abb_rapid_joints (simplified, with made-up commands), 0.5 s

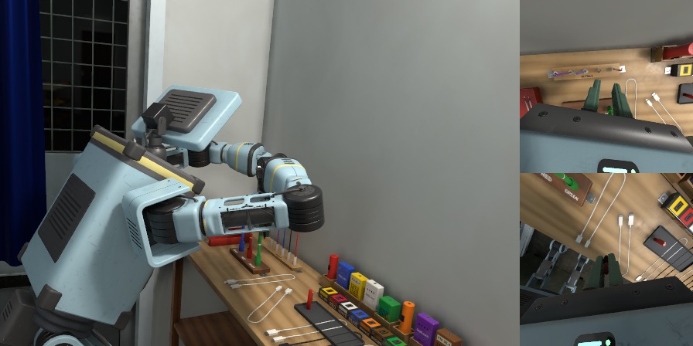R joints 134 43 -89 117 -75 95 -144, 433 -170 201, 0 0 -100, 62 -78 0, 9. L joints 134 2 -101 62 98 -74 35, 634 -37 181, 26 -11 -96, -42 -91 -1, 22. Torso joints 377. Base. Camera -399 -1254 678, 58 79 -21, 82 -57 9
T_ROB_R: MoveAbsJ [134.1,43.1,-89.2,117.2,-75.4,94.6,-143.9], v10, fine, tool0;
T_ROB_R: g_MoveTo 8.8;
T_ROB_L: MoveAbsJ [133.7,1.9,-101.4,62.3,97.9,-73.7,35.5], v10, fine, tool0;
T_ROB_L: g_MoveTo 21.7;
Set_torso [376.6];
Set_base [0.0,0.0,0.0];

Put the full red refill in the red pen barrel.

T_ROB_R: g_MoveTo 0.0;
T_ROB_L: MoveAbsJ [132.3,-1.6,-103.0,59.5,96.7,-69.2,33.6], v80, fine, tool0;
Set_base [0.0,0.1,0.0];
